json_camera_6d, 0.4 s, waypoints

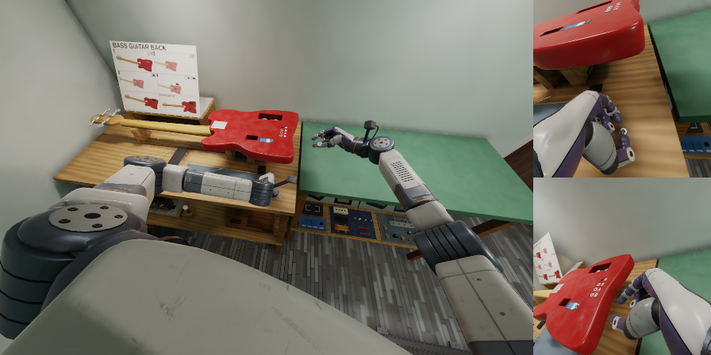R 192 -142 697, -91 19 37, 8 -80 60, 10, tips 15 29 125, 16 65 125, 6 44 74, -10 40 66, -21 39 59. L 41 55 751, 35 50 80, 21 78 -58, 10, tips 18 -29 106, 18 -65 108, 7 -44 74, -10 -40 66, -22 -39 59. Base. Head 26 53. Camera 1440, 0 -60 -80
{"right": {"position": [0.192, -0.142, 0.697], "rotation": [-0.405, -0.576, -0.710, 0.075, -0.795, 0.602], "gripper": 0.010, "thumb": [0.015, 0.029, 0.125], "index": [0.016, 0.065, 0.125], "middle": [0.006, 0.044, 0.074], "ring": [-0.010, 0.040, 0.066], "little": [-0.021, 0.039, 0.059]}, "left": {"position": [0.041, 0.055, 0.751], "rotation": [0.914, -0.371, -0.167, 0.212, 0.784, -0.583], "gripper": 0.010, "thumb": [0.018, -0.029, 0.106], "index": [0.018, -0.065, 0.108], "middle": [0.007, -0.044, 0.074], "ring": [-0.010, -0.040, 0.066], "little": [-0.022, -0.039, 0.059]}, "base": [0.000, 0.000, 0.000], "head": [0.453, 0.925]}

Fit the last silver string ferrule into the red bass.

{"right": {"position": [0.192, -0.142, 0.697], "rotation": [-0.405, -0.576, -0.710, 0.075, -0.795, 0.602], "gripper": 0.010, "thumb": [0.015, 0.029, 0.125], "index": [0.015, 0.064, 0.126], "middle": [0.006, 0.044, 0.074], "ring": [-0.010, 0.040, 0.066], "little": [-0.021, 0.039, 0.059]}, "left": {"position": [0.038, 0.056, 0.750], "rotation": [0.981, -0.195, -0.011, 0.150, 0.790, -0.594], "gripper": 0.010, "thumb": [0.018, -0.029, 0.106], "index": [0.018, -0.065, 0.108], "middle": [0.007, -0.044, 0.074], "ring": [-0.010, -0.040, 0.066], "little": [-0.021, -0.039, 0.059]}, "base": [0.000, 0.000, 0.000], "head": [0.451, 0.925]}
